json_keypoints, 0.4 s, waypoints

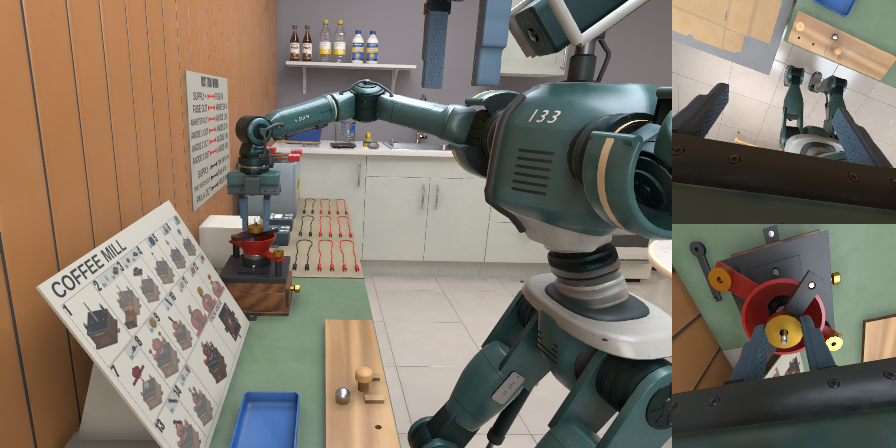R 543 -315 945, 0 0 -100, -99 14 0, 35. L 350 261 1249, 0 0 -100, 0 -100 0, 110. Base. Camera 533 688 1224, -16 -95 -26, -99 16 3
{"right": {"points": [543.1, -315.3, 1065.2, 569.8, -319.1, 945.1, 515.7, -311.3, 945.3]}, "left": {"points": [349.8, 261.2, 1368.8, 349.9, 196.1, 1248.8, 349.8, 326.1, 1248.7]}, "base": [0.0, 0.0, 0.000]}

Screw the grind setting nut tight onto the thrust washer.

{"right": {"points": [542.8, -315.6, 1065.3, 564.8, -338.9, 945.2, 520.5, -291.7, 945.4]}, "left": {"points": [349.8, 261.1, 1368.7, 349.8, 196.1, 1248.7, 349.8, 326.1, 1248.7]}}
